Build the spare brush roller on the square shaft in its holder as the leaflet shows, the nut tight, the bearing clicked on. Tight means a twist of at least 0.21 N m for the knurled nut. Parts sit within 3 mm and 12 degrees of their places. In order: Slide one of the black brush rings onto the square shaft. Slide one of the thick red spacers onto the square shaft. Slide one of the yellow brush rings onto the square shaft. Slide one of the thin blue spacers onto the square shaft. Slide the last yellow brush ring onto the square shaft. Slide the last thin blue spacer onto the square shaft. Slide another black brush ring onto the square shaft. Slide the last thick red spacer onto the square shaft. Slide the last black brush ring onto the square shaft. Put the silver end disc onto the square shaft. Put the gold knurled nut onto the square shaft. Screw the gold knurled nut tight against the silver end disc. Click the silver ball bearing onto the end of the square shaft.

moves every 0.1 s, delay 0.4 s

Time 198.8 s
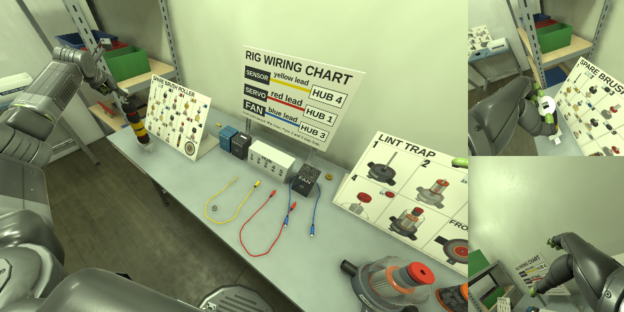C546 R601546307428500570564460566096t515488623i521606624m504606625r487607622l472604602e600488242 L387583419532588534572501431024t517481607i517427607m507456566r490458559l479460553e390558308 E517546

L501517499
L501513499
L501509498
hold
Li500503500m500500501
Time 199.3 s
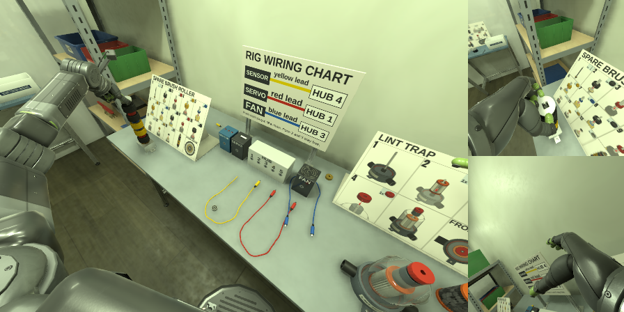C546 R601546307428500570564460566096t515488623i521606624m504606625r487607622l472604602e600488242 L387592419533588534572500431024t517481607i517427607m507456566r490458559l479460553e390562307 E517546

L500501499i500504499
Lt500496499m500500499r500499499l500499499
hold
Lt500499500i500501500m500500499r500500499l500500499
L500500499t500501500i500499500m500500501r500501501l500501501
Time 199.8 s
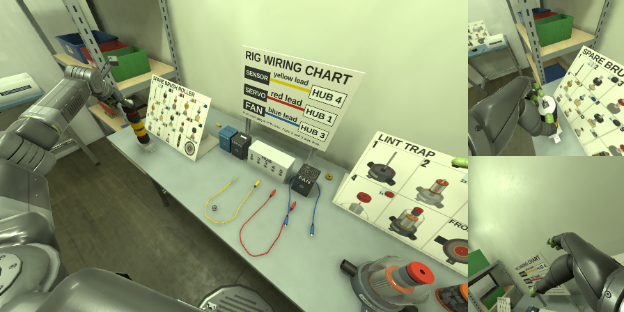C546 R601546307428500570564460566096t515488623i521606624m504606625r487607622l472604602e600488242 L386594419533588534572500431024t517480606i516426607m507456567r490458559l479460553e390563307 E517546

L499500498t499502500r500501501
L498499497i500498500
L493496491t499503502i500497500
L486492484t499505504i499494504m500500501r500500501l501500501
L481486479t499505504m500501504r500500502l501501502
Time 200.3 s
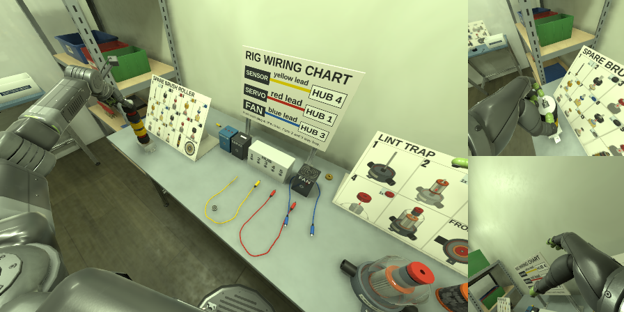C546 R601546307428500570564460566096t515488623i521606624m504606625r487607622l472604602e600488242 L386595419533588534572500431026t518481606i516425607m507456566r490458559l478460553e390563307 E517546

L482481477t499499499i500500501m500500508r500501507l501501506
L495476478500501500500t500492496i501506499m500500506r500501505l500501504
L513474480t499498497i500502497m500500504r500501504l500500504
L533476482499502501500t500498500i500503499l500500501
L546481483498502502500t501490498i502511495m500500498r500500499l500500499
